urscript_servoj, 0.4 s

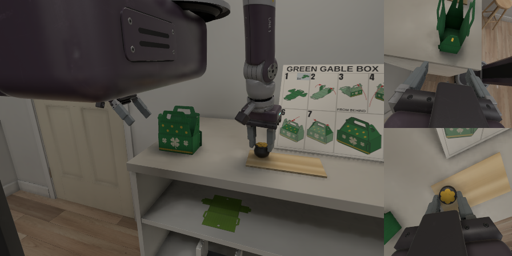R joints 16 25 81 58 18 0 -18, 427 -290 49, 26 -7 -96, -27 -96 0, 43. L joints 13 60 18 92 -114 -45 14, 430 127 99, -1 -67 -74, -100 1 1, 94. Torso joints 847. Base. Camera -196 -304 290, 89 33 -30, 34 -94 -2
servoj([0.2710, 0.4419, 1.4162, 1.0049, 0.3131, 0.0024, -0.3077]) # right
rq_move(139) # right
servoj([0.2336, 1.0509, 0.3178, 1.6015, -1.9904, -0.7919, 0.2426]) # left
rq_move(1) # left
set_torso([0.847])
set_base([0.000, 0.000, 0.0000])

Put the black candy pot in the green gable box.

servoj([0.2701, 0.4147, 1.3826, 1.0745, 0.3088, -0.0052, -0.3117]) # right
rq_move(149) # right
set_base([0.000, 0.000, 0.0003])
